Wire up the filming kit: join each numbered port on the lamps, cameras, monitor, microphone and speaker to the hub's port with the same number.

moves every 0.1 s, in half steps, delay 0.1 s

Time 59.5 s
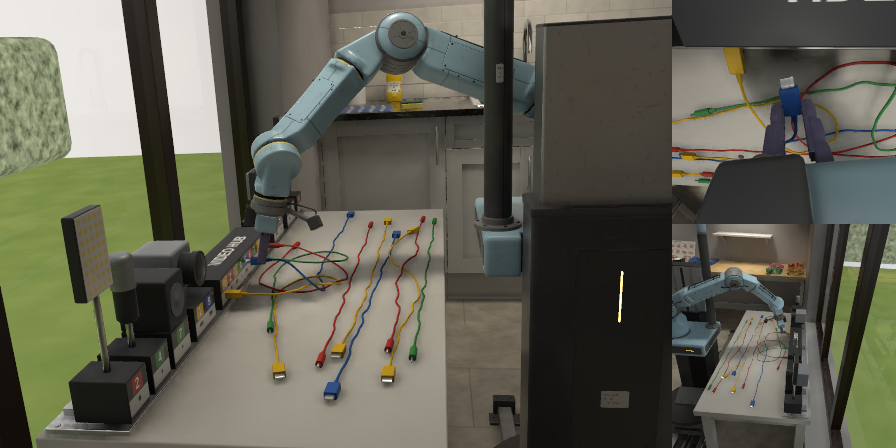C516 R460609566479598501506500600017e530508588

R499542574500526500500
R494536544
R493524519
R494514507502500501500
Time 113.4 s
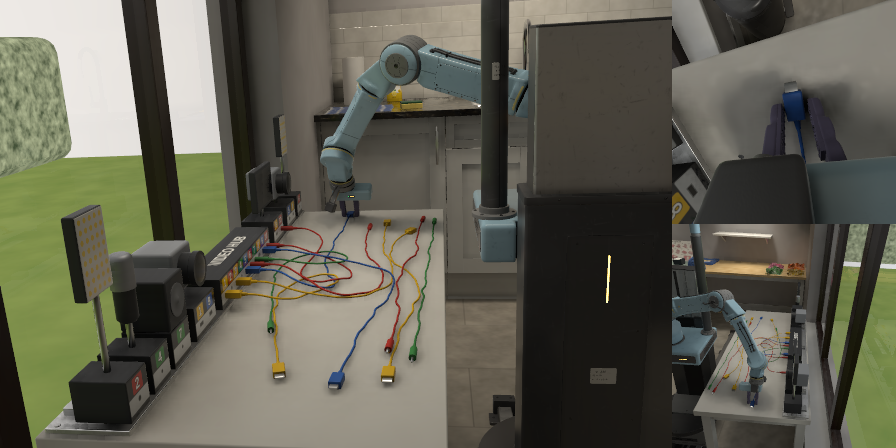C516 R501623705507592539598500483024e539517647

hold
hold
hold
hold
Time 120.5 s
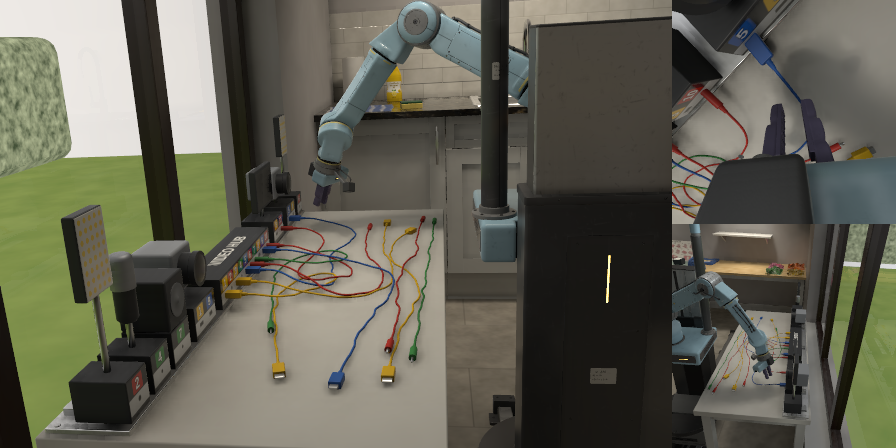C516 R486607674476594522568501573018e548496643

R565508489493568494500
R567508489491568495500
R565508489490568497500
R563508488490566497500
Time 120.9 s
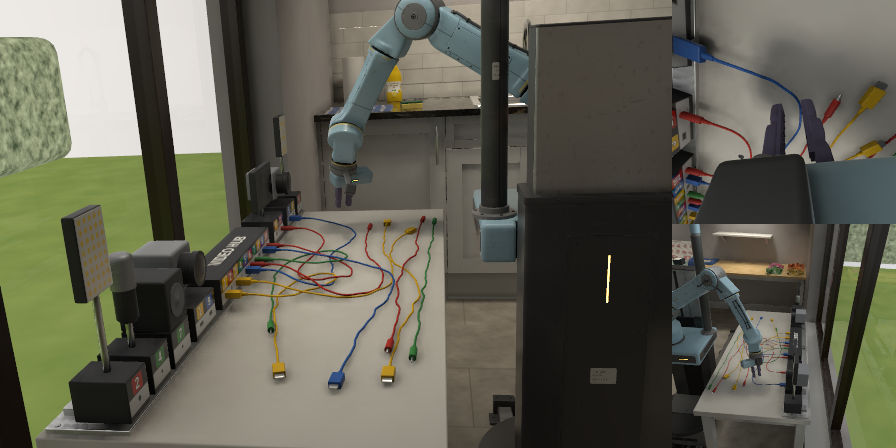C516 R502608671493597525597501523018e547492635

R557512486490560497500
R544518491494546498500
R528522497496528499500
R511522497498512499500
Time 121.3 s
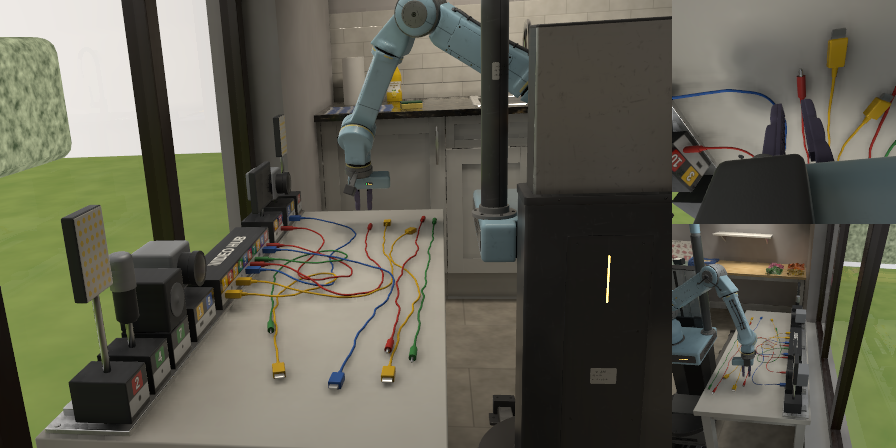C516 R512612669502598521599501488018e546492633

R504516499
R501510498
R500504500500500500500
hold
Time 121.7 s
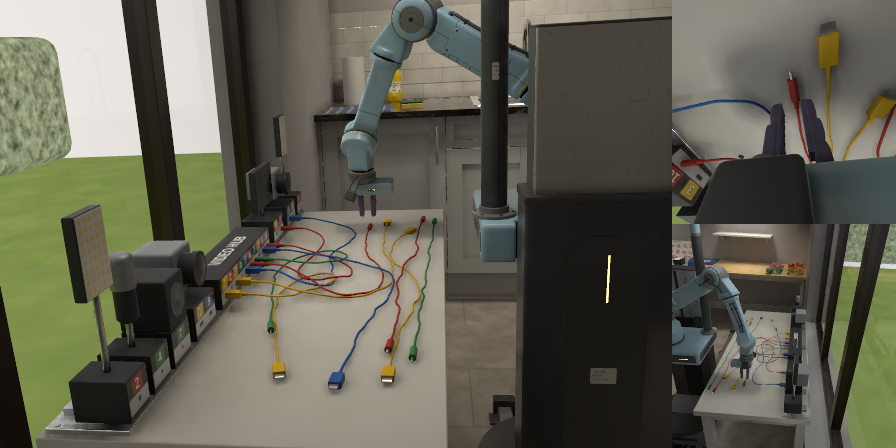C516 R513614669503598521599500486018e545494633

hold
R502508501
R504518501
R506530502
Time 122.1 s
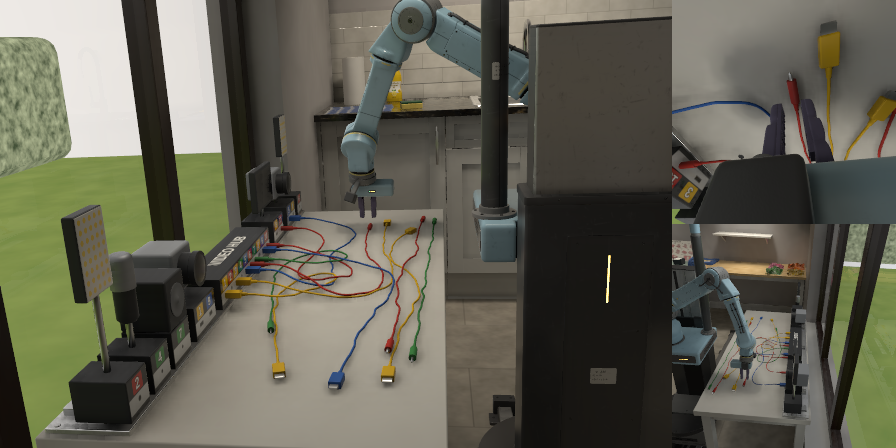C516 R513616669503598521599500486018e545495634

R504536501
R502532501
R500522500
R500512500
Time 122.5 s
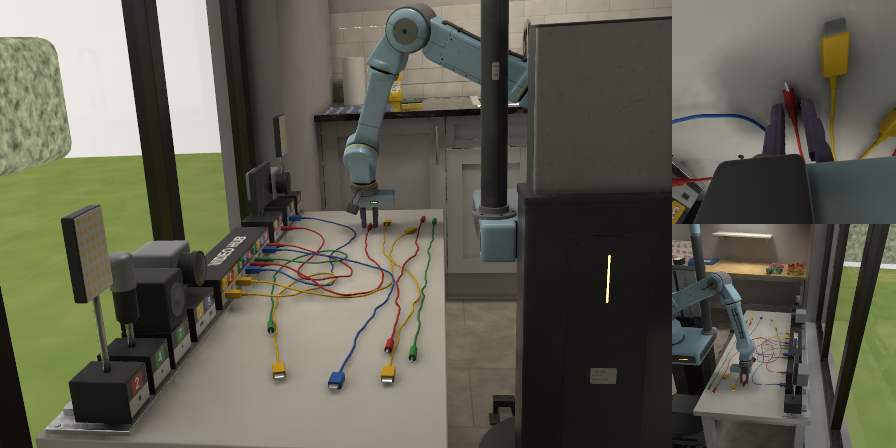C516 R514623669503598521599500486018e542500634

hold
hold
R500502500500500500482
hold
hold
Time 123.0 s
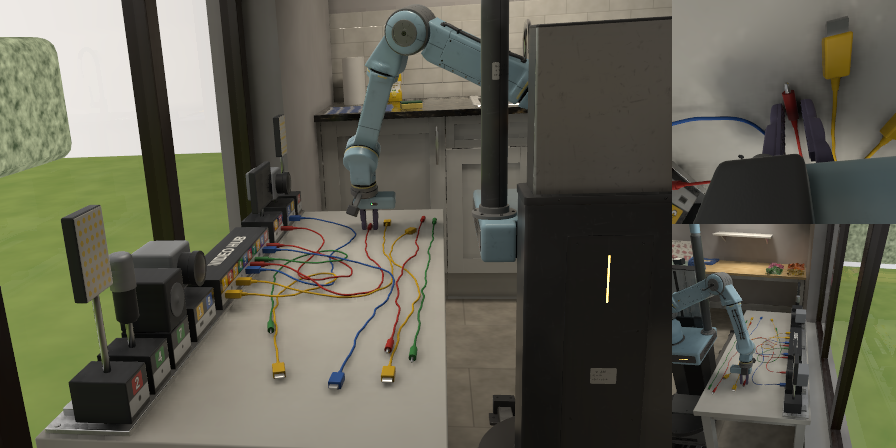C516 R514623669503598521599500486011e542501634

hold
hold
hold
hold
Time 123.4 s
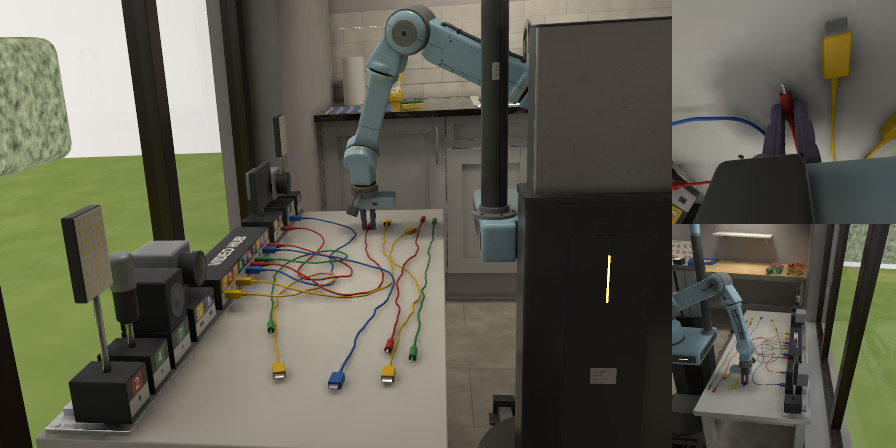C516 R514623669503598521599500486010e542501634

hold
R500486500
R498468501
R497450505500494500500
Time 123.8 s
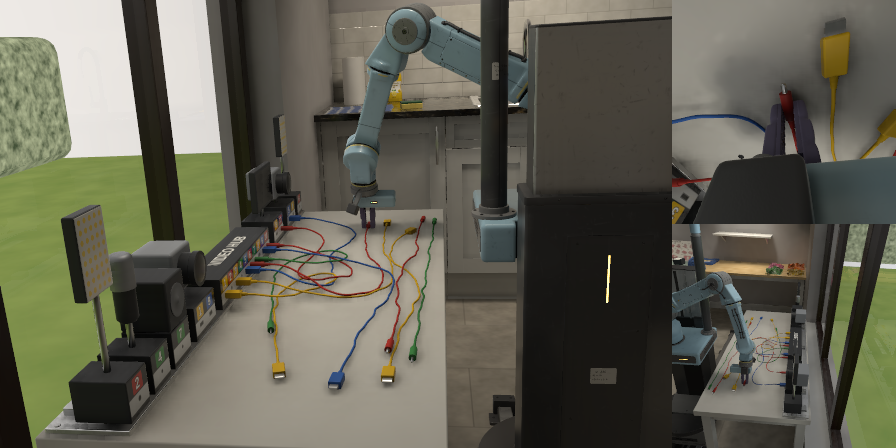C516 R514619669503598521599500486010e543498634

R491440512500486500500
R480446528500470500500e536468535
R465462545500452500500e533488554
R455480558500440500500
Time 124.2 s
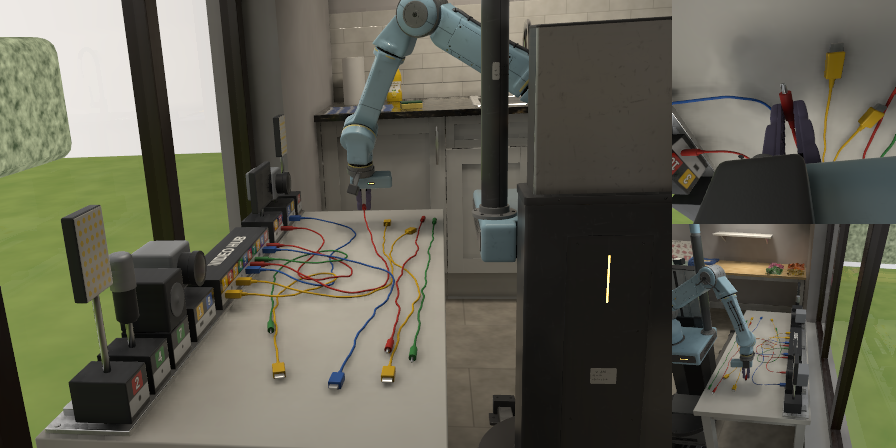C516 R509608675498598521600500509010e550492640

R453496558500434500500
R452502562500432500500
R452502562502432501500
R453502560502432501500
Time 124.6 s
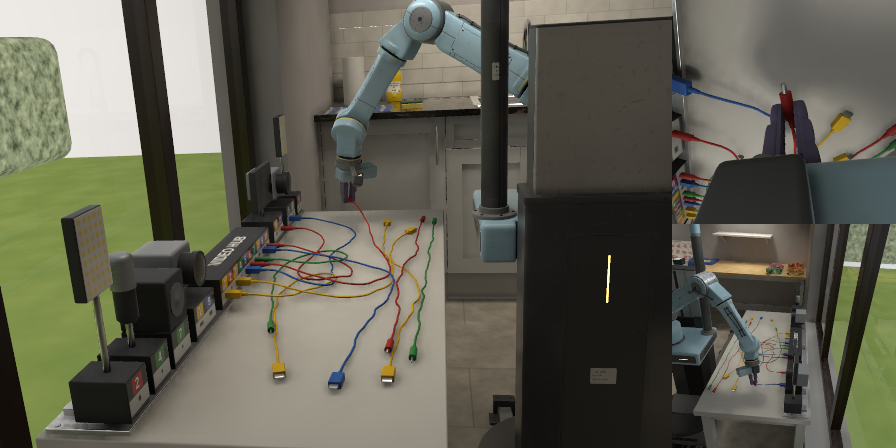C516 R497608690487598516579500562010e555498657

R453502560500430500500
R452504562500432500500
R453506560502432501500e521574568
R452512554502436501500e510586556
